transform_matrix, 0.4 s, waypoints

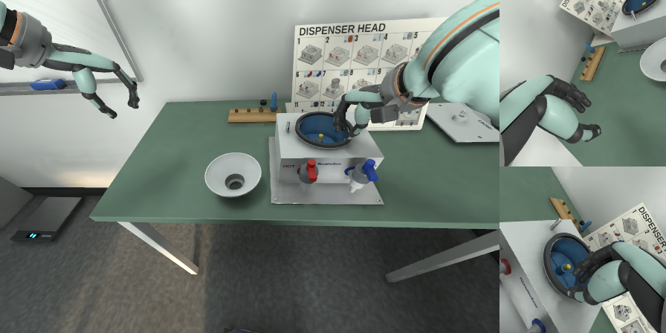R 586 -125 149, 7 -1 -100, 91 42 6, 15, tips 13 25 105, 20 53 105, 5 53 106. L 529 314 221, 0 0 -100, -91 42 0, 28, tips 12 -19 105, 20 -59 105, 6 -60 106. Base. Camera 259 15 389, 65 14 -75, 15 -99 -5
right matrix: -0.416 0.907 0.070 0.586 0.909 0.417 -0.012 -0.125 -0.040 0.058 -0.997 0.149; gripper: 0.015; thumb: 0.013 0.025 0.105; index: 0.020 0.053 0.105; middle: 0.005 0.053 0.106
left matrix: -0.423 -0.906 0.003 0.529 -0.906 0.423 -0.002 0.314 0.000 -0.004 -1.000 0.221; gripper: 0.028; thumb: 0.012 -0.019 0.105; index: 0.020 -0.059 0.105; middle: 0.006 -0.060 0.106
base: 0.000 0.000 0.000

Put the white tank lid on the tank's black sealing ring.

right matrix: -0.593 0.802 0.067 0.599 0.805 0.594 0.009 -0.149 -0.033 0.060 -0.998 0.174; gripper: 0.045; thumb: 0.012 0.010 0.105; index: 0.020 0.068 0.105; middle: 0.005 0.068 0.106
left matrix: -0.423 -0.906 0.003 0.529 -0.906 0.423 -0.001 0.313 0.000 -0.003 -1.000 0.221; thumb: 0.013 -0.019 0.105
